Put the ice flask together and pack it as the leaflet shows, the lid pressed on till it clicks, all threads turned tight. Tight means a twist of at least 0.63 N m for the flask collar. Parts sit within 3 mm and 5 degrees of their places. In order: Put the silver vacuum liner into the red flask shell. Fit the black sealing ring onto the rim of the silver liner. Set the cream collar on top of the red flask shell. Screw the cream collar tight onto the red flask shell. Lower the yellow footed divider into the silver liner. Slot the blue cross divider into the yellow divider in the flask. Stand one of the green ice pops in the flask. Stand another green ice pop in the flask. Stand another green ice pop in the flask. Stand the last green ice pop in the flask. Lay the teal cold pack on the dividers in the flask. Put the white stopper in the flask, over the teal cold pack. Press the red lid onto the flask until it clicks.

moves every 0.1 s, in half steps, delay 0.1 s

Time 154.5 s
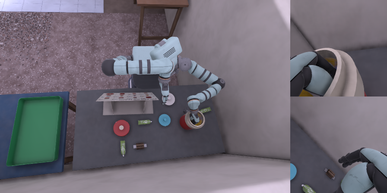C570 R552698323500600500508500400081t513490603i518589604m503590605e475665349 L618761291482594470428508569000t513469605i514453605m506462553e670733363

L499496502
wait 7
Lt500492497i501509497
Lt500498499i500503499
Lt500501500i500499500
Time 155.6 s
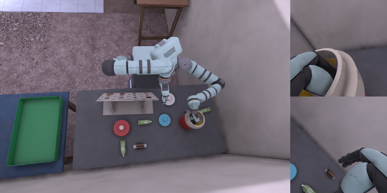C570 R552698323500600500508500400081t513490603i518589604m503590605e475665349 L618761291482594470428508569000t513469605i513453605m506462553e670733363

Lt500501500i500499500
Lt500502500i500498500
Lt500502500i500498500
Lt500503500i499497500
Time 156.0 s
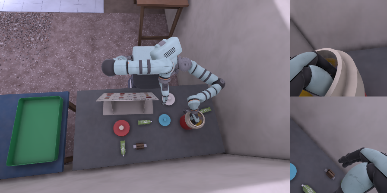C570 R552698323500600500508500400081t513490603i518589604m503590605e475665349 L618761291482594470428508569002t513471605i513451606m506462553e670733363

hold
Li500498500
hold
L499492502
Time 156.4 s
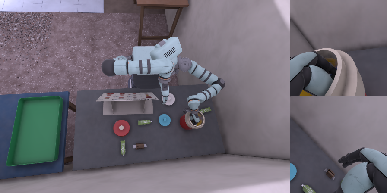C570 R552698323500600500508500400081t513490603i518589604m503590605e475665349 L618761291482594470428508569006t513473605i513448606m506462553e670733363

L497476503m500500502
L496456502m500499503
L496438502m500500504
L499422502m500501506
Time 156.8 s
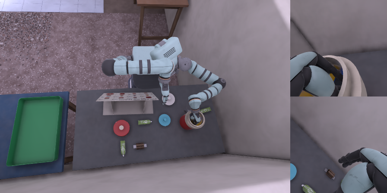C570 R552698323500600500508500400081t513490603i518589604m503590605e475665349 L618753291482594470429508569006t513473605i513448606m506462556e670728362

L499416502
L497418503m500501503
L497434503m500501503
L497456500m500500502
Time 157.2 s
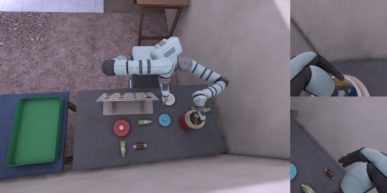C570 R552698323500600500508500400081t513490603i518589604m503590605e475665349 L618737291482594470429508569005t513473605i513448606m506463561e668720361

L499476502
hold
hold
hold
B499497505
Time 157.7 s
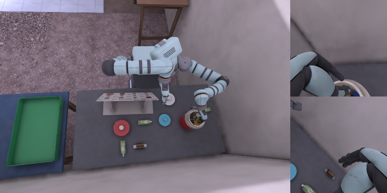C570 R552698323500600500508500400081t513490603i518589604m503590605e475665349 L618734291482594470428508569005t513473605i513448606m506463562e668718361

B496488519
B493477536
B490468550
L488492505 B489462559
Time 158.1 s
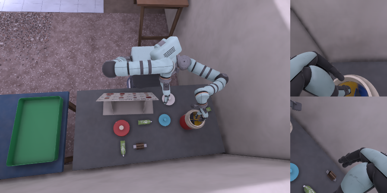C570 R553698325499600500516500401081t513490603i518589604m503590605e473665344 L622734298484594469423508564005t513473605i513448606m506463562e664718375

B489460562
B489463558
B491470548
B494479533
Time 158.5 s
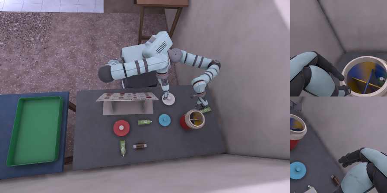C570 R552698331500600500534500406081t513490603i518589604m503590605e473665336 L625734317490594466413509549005t513473605i513448606m506463562e654718400

B497490516
hold
hold
hold
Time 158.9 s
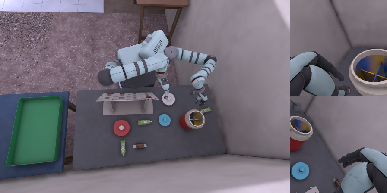C570 R553698332500600500538500407081t513490603i518589604m503590605e473665334 L626734322492594466411508545005t513473605i513448606m506463562e652718404

hold
hold
hold
hold
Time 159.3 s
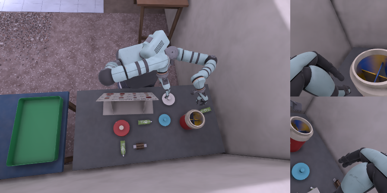C570 R553698333500600500538500407081t513490603i518589604m503590605e472665335 L626734322492594466411508545005t513473605i513448606m506463562e652718404

hold
L506506501505506497500t500504500i500496500
L513514501511512495500t500506500i500495500
L522524500517518493500t500505500
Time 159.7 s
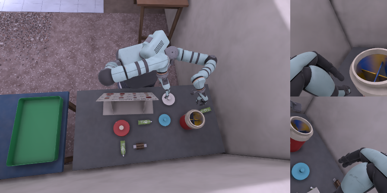C570 R553698333500600500538500407081t513490603i518589604m503590605e472665334 L627736322492595469413508548007t513475605i513446606m506463562e653720404

L528534498521524488500i499497500
L532542498523530484500
L536546500527532482500
L536546500525532481500
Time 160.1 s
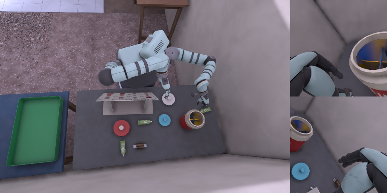C570 R553698333500600500538500407081t513490603i518589604m503590605e472665334 L634745322497599487425506565013t513479605i513443606m506463562e654725406

L535546498524534479500
L536548500522536476500
L536548500521534474500
L534548501520534472500
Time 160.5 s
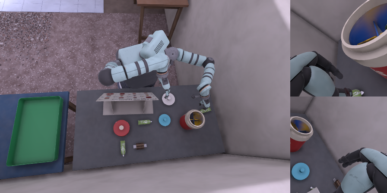C570 R553698333500600500538500407081t513490603i518589604m503590605e472665335 L644756322512599504445503584013t513479605i512443606m506463562e654732407

L534546501517534472500
L530540502514530474500
L524534503510526479500
L517524503506520484500
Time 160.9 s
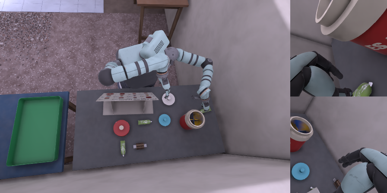C570 R553698333500600500538500407081t513490603i518589604m503590605e472665335 L652766322534594511467501595013t513479605i512443606m506463562e654737410

L511516502504512488500
L503506501503506493500
L498498501
hold
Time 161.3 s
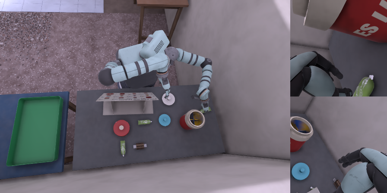C570 R553698333500600500538500407081t513490603i518589604m503590605e472665335 L655770322541591510476500597013t513479605i512443606m506463562e654738411

hold
L499514498500498500500
L498534494500496500500
L499548491500496500500
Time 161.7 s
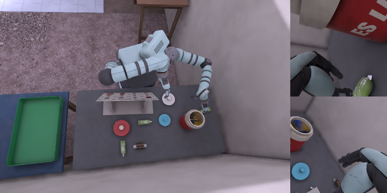C570 R553698333500600500538500407081t513490603i518589604m503590605e472665334 L655774322541591511474500597013t513479605i512443606m506463562e654740410

L501556490500496500500
L500550493
L498540497
L498532501
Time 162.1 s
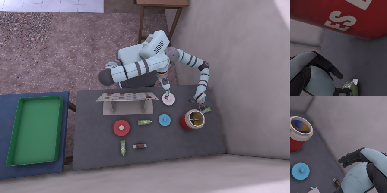C570 R553698333500600500538500407081t513490603i518589604m503590605e472665335 L655786320540591512472499596013t513479605i512443606m506463562e653746408

L497526502
L498514501500498500500
hold
hold
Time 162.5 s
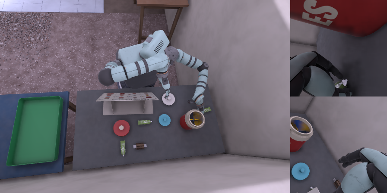C570 R553698333500600500538500407081t513490603i518589604m503590605e472665335 L655790320540591512471499596013t513479605i512443606m506463562e652748408

Lt500496500i500504500
Lt500494500i501506500
Lt500494500i501506500
Lt500494500i501507500
Lt500495500i501506500
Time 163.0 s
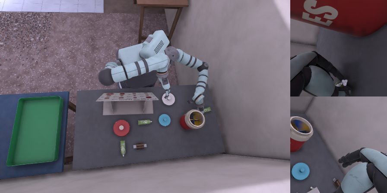C570 R553698333500600500538500407081t513490603i518589604m503590605e472665335 L655790320540591512472500596005t513474605i513448606m506463562e652748408

Lt500495500i501506500
Lt500495500i501507500
Lt500498499i500503499
Lt500494498i500507497m500500499
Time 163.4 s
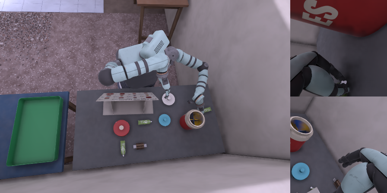C570 R553698333500600500538500407081t513490603i518589604m503590605e472665335 L655790320540591512471500596000t513470605i514452607m506463562e652748408

Lt501490496i501510495m500500497
Lt502486495i502510495
Lm500500497
Lt501485495i502513495m500500497
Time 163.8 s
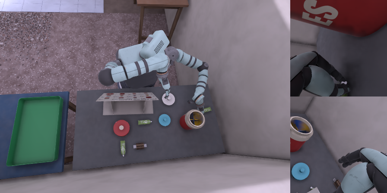C570 R553698333500600500538500407081t513490603i518589604m503590605e472665335 L655790320540591512471500596000t513470605i514454606m506463560e652748408

Lt501486496
hold
L497492502498500501500m500500497
L498476501497500507500
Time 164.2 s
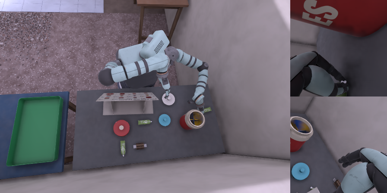C570 R553698333500600500538500407081t513490603i518589604m503590605e472665335 L655790320540591512471500596000t513469605i513453606m506463557e652748409

L501456502496500512500
L502436503493500519500m500500498
L505424504492500524500
L511420505491500530500
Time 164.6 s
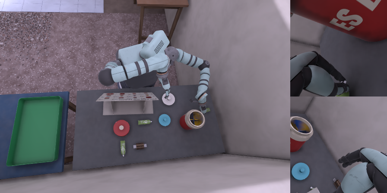C570 R553698333500600500538500407081t513490603i518589604m503590605e472665335 L656780320529595509471500596000t513469605i513454606m506463554e654742411

L514418507490500531500
L517418508490500528500
L516420506492504524500
L508416502498512511500
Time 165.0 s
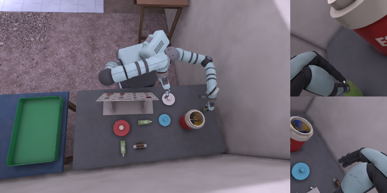C570 R553698333500600500538500407081t513490603i518589604m503590605e472665334 L659763321507600502472501596000t513469605i513454606m506463553e655734415

L498408497499522496500
L489400495502530484500
L486396493503534479500
L486394493501536480500
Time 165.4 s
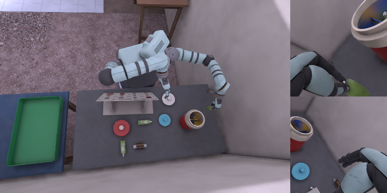C570 R553698333500600500538500407081t513490603i518589604m503590605e472665334 L659742320512599500490501600000t513469605i513454606m506463553e654726409

L486394493500536478500
L484394494497536478500
L483398492497538478500
L474414483496536479500
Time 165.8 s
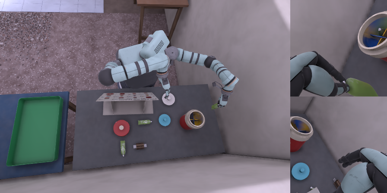C570 R553698333500600500538500407081t513490603i518589604m503590605e472665335 L657719318527596494519501598000t513469605i513454606m506463553e651718401

L458436470493536478500
L442464452491536480500
L428484440489536481500
L424494433489536481500
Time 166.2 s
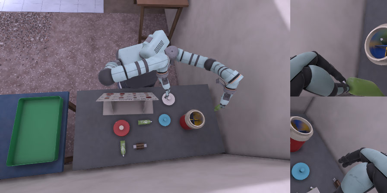C570 R553698333500600500538500407081t513490603i518589604m503590605e472665335 L647708309538590480546501589000t513469605i513454606m506463553e646716389

L425500435488536482500e468524437
L437508449488528486500
L453520462492520491500
L471524478495512496500
